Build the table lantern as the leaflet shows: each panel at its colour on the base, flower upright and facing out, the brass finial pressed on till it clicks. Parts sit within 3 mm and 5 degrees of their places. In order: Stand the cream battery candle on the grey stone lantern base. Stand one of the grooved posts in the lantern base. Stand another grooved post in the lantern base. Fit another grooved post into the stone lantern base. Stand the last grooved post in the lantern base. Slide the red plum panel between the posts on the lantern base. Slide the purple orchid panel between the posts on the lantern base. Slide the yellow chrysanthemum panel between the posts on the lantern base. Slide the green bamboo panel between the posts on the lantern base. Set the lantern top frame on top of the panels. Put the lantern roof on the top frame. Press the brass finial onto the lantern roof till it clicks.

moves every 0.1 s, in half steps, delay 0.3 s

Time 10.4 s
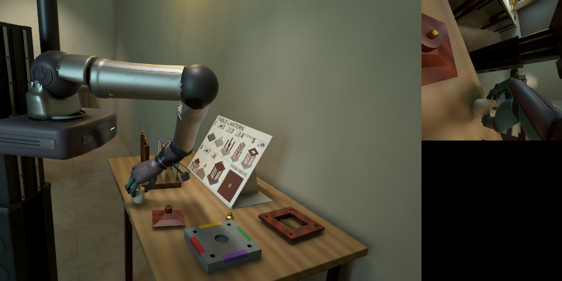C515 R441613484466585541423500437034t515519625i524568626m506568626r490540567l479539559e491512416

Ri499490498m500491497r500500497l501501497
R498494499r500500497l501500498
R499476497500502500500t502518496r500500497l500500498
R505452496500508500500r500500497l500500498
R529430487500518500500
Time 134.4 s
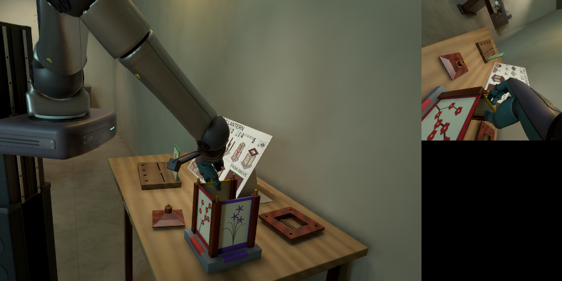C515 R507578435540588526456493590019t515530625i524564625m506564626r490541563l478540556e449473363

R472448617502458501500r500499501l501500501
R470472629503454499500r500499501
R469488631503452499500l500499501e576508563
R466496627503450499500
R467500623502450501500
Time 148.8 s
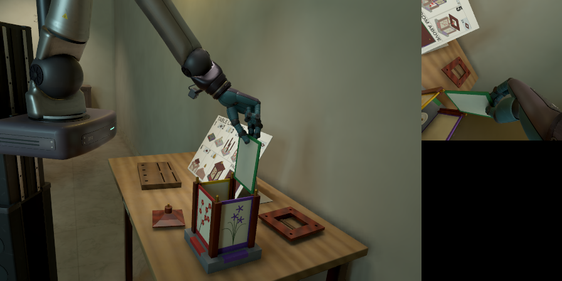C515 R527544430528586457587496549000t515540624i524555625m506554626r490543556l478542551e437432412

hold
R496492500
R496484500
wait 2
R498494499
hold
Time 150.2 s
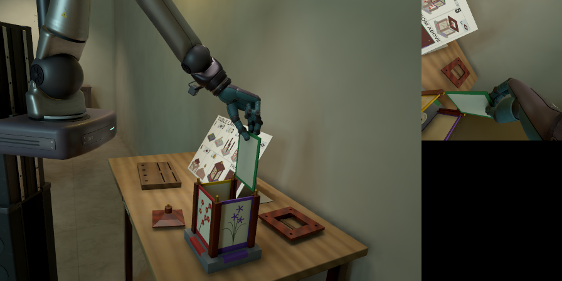C515 R526542430528586457587496549000t515540624i524555625m506553626r490543556l478542551e435431414

hold
hold
R498498499500498500500
hold
hold
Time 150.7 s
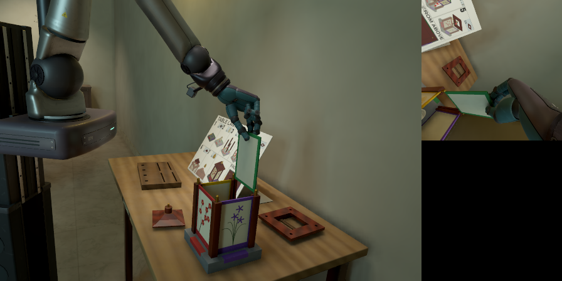C515 R526542430529584454586498552000t515540624i524555625m506553626r490543556l478542551e435431414

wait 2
R496500500
hold
R497504498502498501500
R497506498
R498508499
R498508499
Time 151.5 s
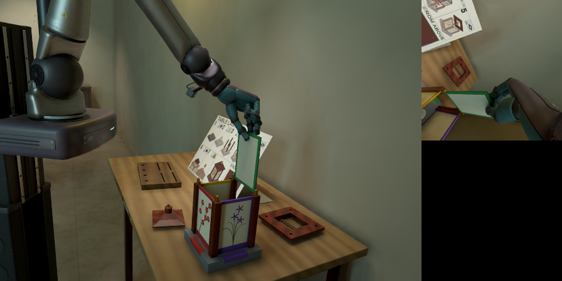C515 R526542430530584454585498552000t515540624i524555625m506553626r490543556l478542551e435431414

R498508499
R497508498
R497506498
R497504498
hold
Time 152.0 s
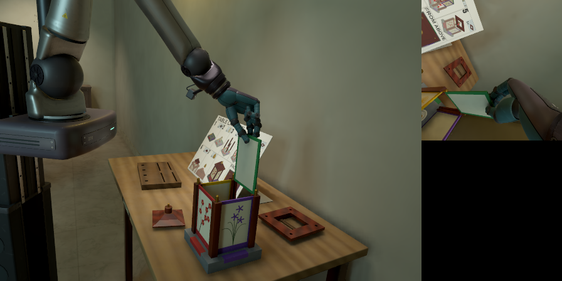C515 R526544430530584455585498553000t515540624i524555625m506553626r490543556l478542551e437432413

hold
hold
R498518499
R498540499
R498568499
R497584501
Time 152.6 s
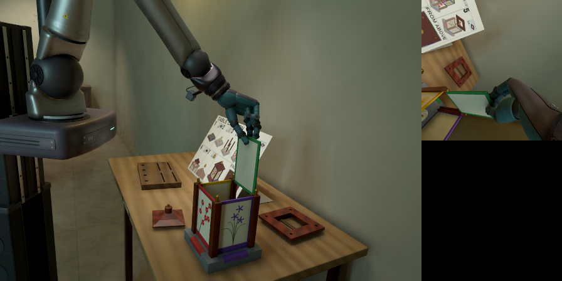C515 R526545430530584455585498553000t515540624i524555625m506553626r490543556l478542551e437432412

R496594500e588570441
R496598500e589580444
R496600500e586586448
R496598500e581588456
R497590501e570582466
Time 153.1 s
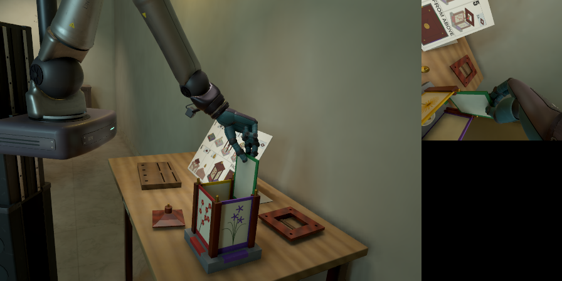C515 R526559430529584455585499553000t515540624i524555625m506553626r490543556l478542551e449440405

R497576501e558574475
R498558499e542558481
R497540498
R497524498
hold
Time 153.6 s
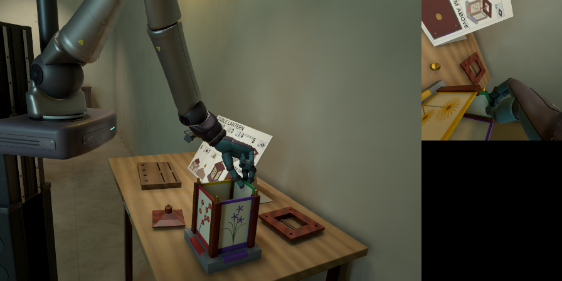C515 R526577430530584455585498553000t515540624i524555625m506553626r490543556l478542551e464456397

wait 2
R498500499t500509497i500496499m500494497
R498498499t500503499i500499500m500498499
Rt500499500i500501500m500501500
Rt500497500i500503500m500503500
Rt500495500i500505500m500505500
Rt500491500i500510500m500511500r500498503l500498504
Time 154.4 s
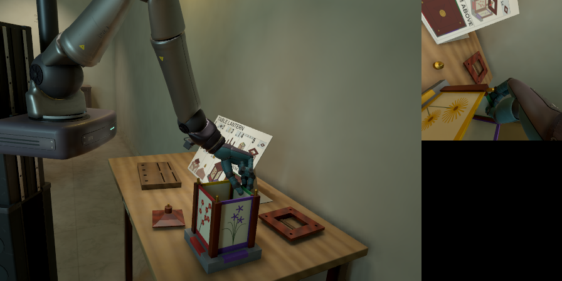C515 R526581430530584455585498553001t515539624i524555625m506554626r490543556l478542551e467461395

Rt500493500i500506500m500508500r500499503l500499503
Rr500498506l501498506
R497492501t500496500i500503500m500504499l501499503
R497466501t500485500i500515500m500515499l500500502
R505438503t500481500i500518500m500518500r500500502l500500502
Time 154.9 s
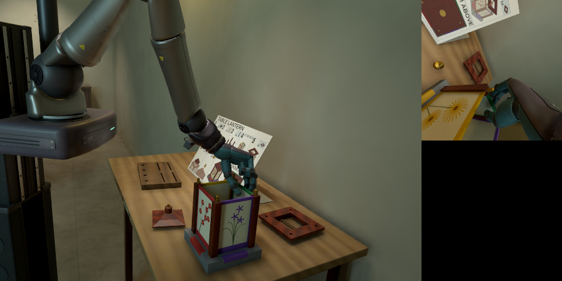C515 R526581430530584455585498553019t515530624i524564625m506564626r490542559l478541553e467460395

R532428520503500502500r500500502e464442536
R566440538509502505500r500500502e485462547
R596478557512502507500r500500502l500500502e523502550
R613512565515502509500e554534550
R617542570517500511500e573560550
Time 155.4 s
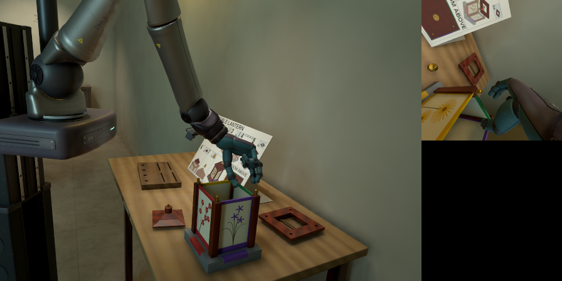C515 R528573431529585456585498553055t514512624i524581625m506582626r490541564l478539558e463454398

R618556568517500511500e579574556
R618562568517500511500l501500500e576580563
R616566567517502511500e571584575
R616566567517502511500e567590581
R616568567518500509500e564610556
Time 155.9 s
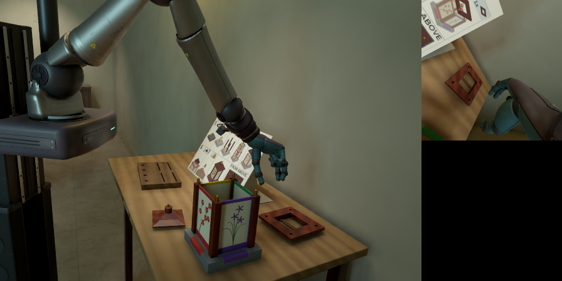C515 R550577444522591464585500552057t515510624i524582625m506583626r490541566l478539559e472459408

R614574566518500509500e562638524
R608582562516500508500e558666501
R592590550515500507500
R571594537513502506500
R544588520511502505500
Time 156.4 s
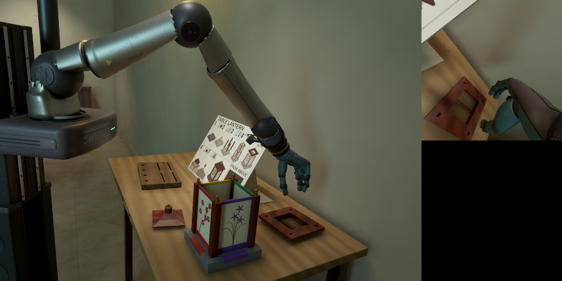C515 R573591458515596475586500551057t515510624i524582625m506583626r490541566l479540559e485478421

R523576509
R508552498503500502500
R502528497
hold
hold
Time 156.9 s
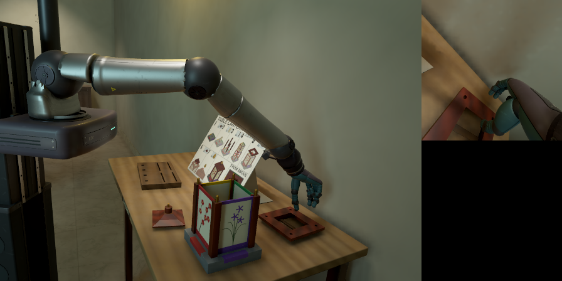C515 R584608465510598482586500551057t515510624i524582625m506583626r490541566l479540559e492507421

hold
hold
R496510500t500505500i500495500m500495500
R497520501
R497532501t500505500i500495500m500495500
R498534499t500504500i500495500m500495500
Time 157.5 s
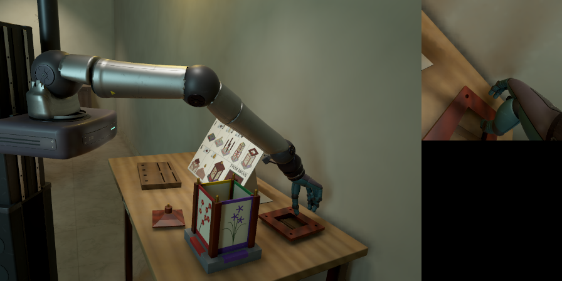C515 R585610465510598482586500551057t515510624i524582625m506582626r490541566l479540559e492512421

R498526499t500504500i500495500m500494500
R498518499t500504500i500495500m500494500
R498508499t500504500i500495500m500494500
R496504500t500504500i500495500m500494500
R496502500t500501500i500495500m500494500
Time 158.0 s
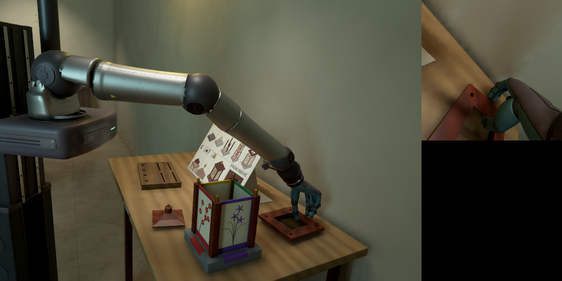C515 R585616465510598482586501551041t515518624i524574625m506573626r490541566l479540559e492517422

Rt500499500i500495500m500494500
Ri500495500m500499499
R497500498t501508499i499499500m500497499
Rt502519496i499496498m500494497r500500498l500500498
Rt503528493i498491497m500489496r500500497
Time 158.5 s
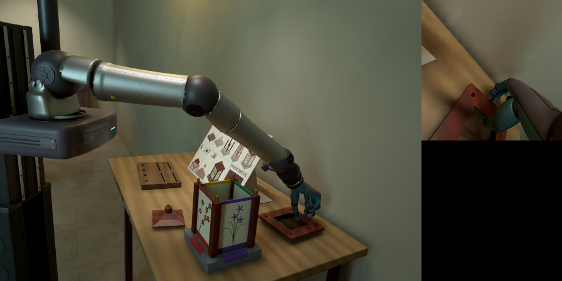C515 R585617466510598482586500551033t514518625i524567625m506566626r490541566l479540559e492518423

Rt502527492i499489496m500488495l501500497
Rt502526493i499487497m499487495r500500497
Rr500500497l501500498
R498494499l500500498
R497472498i498488496r500500497l500500498
R497444498
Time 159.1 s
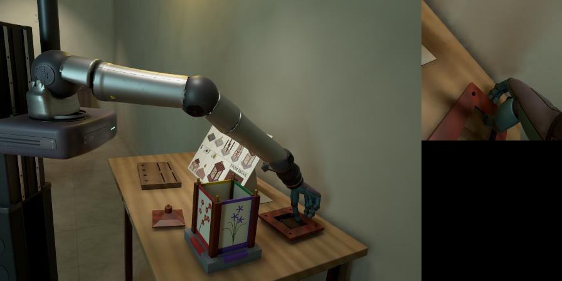C515 R585617465510598482586500551029t515522624i524567625m507566625r490541562l479540556e492518423

R497406498r500501497l500501498
R498378499500502500500e495408481
R498356499e491396480
R497346498500504500500r499501498l500501498
R493344496
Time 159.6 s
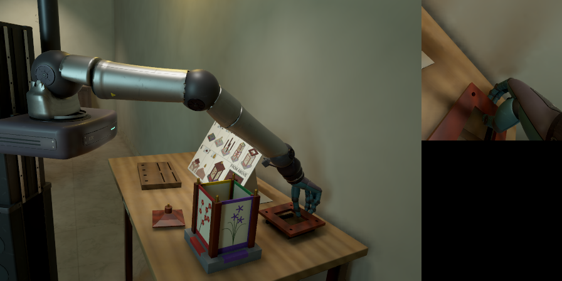C515 R585611466510598482586500551030t515521624i524566625m506566625r490541559l479540554e492513421

R486346492
R463360477500502500500
R433380461500504500500
R403408440e435370446
R384432429e424372448
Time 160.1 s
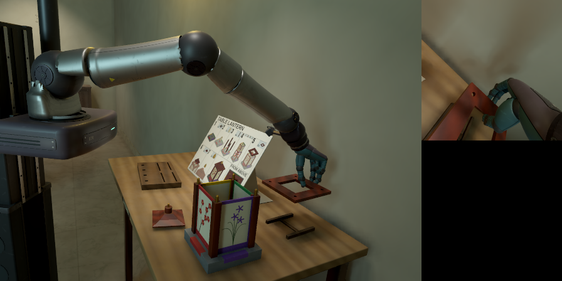C515 R585583465511598482587500549030t515521624i524566625m506566625r490542556l478541551e489492416

R372452421501504503500e418380454
R366464420
R364472419501504503500
R364476419t501527492r500501500
R364480419
